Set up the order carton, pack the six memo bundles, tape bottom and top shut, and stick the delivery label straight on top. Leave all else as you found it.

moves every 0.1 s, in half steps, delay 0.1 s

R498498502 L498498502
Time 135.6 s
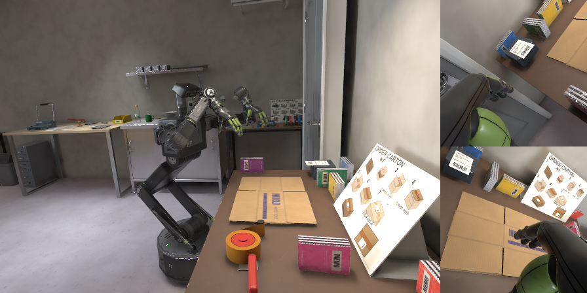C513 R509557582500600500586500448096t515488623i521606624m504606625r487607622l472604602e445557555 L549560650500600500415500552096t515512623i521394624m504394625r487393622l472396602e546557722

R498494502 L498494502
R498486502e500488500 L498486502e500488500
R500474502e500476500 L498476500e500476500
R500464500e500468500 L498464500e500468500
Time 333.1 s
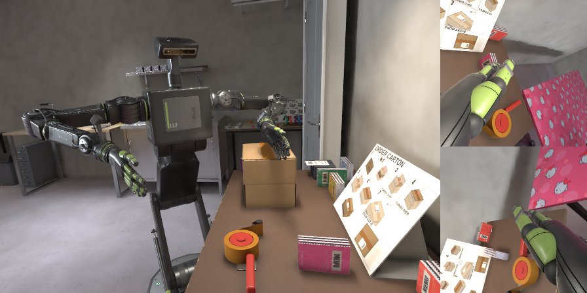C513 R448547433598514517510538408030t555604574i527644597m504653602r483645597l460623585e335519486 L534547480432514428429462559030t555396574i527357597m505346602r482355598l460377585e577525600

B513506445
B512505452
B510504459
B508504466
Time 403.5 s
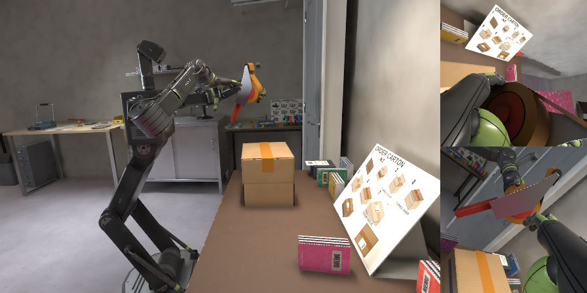C513 R507514533531591527557459571096t515464606i521629607m504630608r487631604l469625584e447517445 L537504579446502416426452547096t514504624i521388618m504389624r487391620l472395601e484517673

R546510430517524523500 L494512515504522472500
R546510428517526523500 L494512515502522472500
R544510429515526520500 L492512515502522472500
R544510427515526520500e490498497 L492512515504522470500
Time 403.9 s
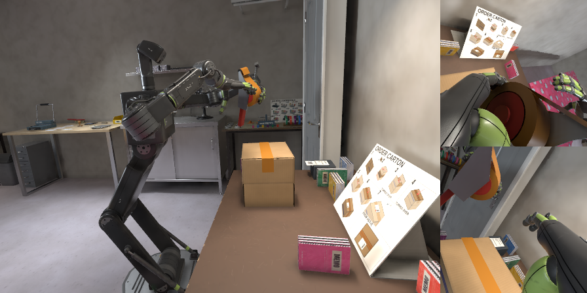C513 R516516520522592533574462556096t515464606i521629607m504630608r487631604l469625584e441519442 L536508582435516425426465557096t514504624i521388618m504389624r487391620l472395601e487518670

R544510429517524523500e496498497 L492510515504522470500
R546510430517526523500 L492510515504524472500
R542510433515524520500 L492512515504524472500e508490483
R524504461509514511500 L492510515502522472500
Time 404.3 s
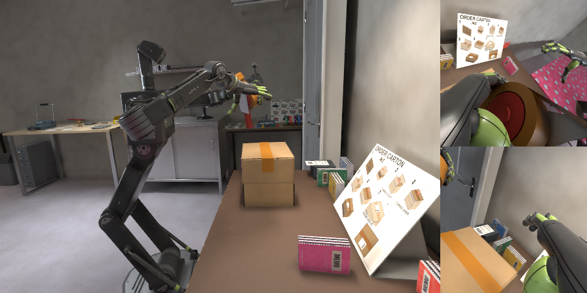C513 R528519502513589543590471532096t515464606i521629607m504630608r487631604l469625584e440518442 L534513586428535440432481571096t514504624i521388618m504389624r487391620l472395601e489518666

L492512517502522470500
R497496504 L490512517504522470500
L488510516504522472500
L490510517504524472500t499465499i497516504m501526502r504518504
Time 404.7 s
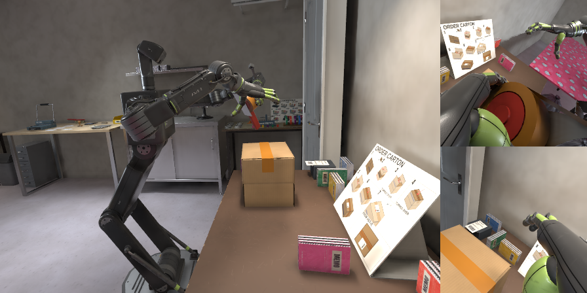C513 R531520496511588546593475526096t515464606i521629607m504630608r487631604l469625584e441519442 L533517590428552453442493581096t515504624i521388618m504389624r487391620l472395601e490517664

L490512515504524470500
L490512515504522470500
L490512515502522472500
L490512517502522472500
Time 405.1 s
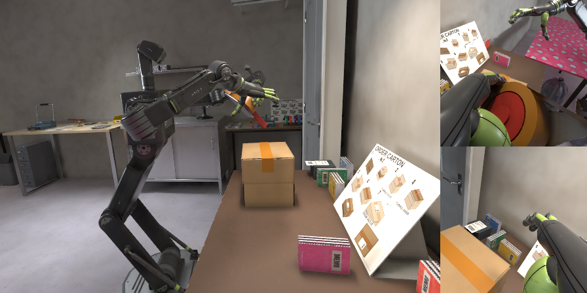C513 R531520496511588546593475526096t515464606i521629607m504630608r487631604l469625584e441519442 L532521593435568467457502590096t516504624i520388618m503389624r487391621l472395601e491516663

L488512516504522472500
L488510516504522470500
L490512517502524470500t496465499m502526502e497494504
L488512516504524472500e495490507
